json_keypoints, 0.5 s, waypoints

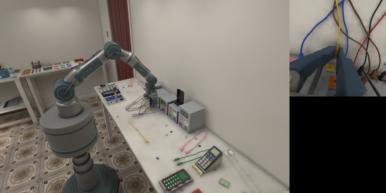R 648 -80 34, 0 3 -100, 4 100 3, 8. Base. Camera 33 -1132 776, 41 78 -47, 87 -49 -5
{"arm": {"points": [648.1, -83.6, 153.6, 647.8, -93.6, 33.2, 649.0, -66.0, 34.1]}, "base": [0.0, 0.0, 0.000]}

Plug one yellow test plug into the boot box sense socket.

{"arm": {"points": [669.9, -88.2, 152.7, 670.2, -97.1, 32.3, 671.4, -69.9, 33.3]}, "base": [0.0, -0.1, 0.000]}
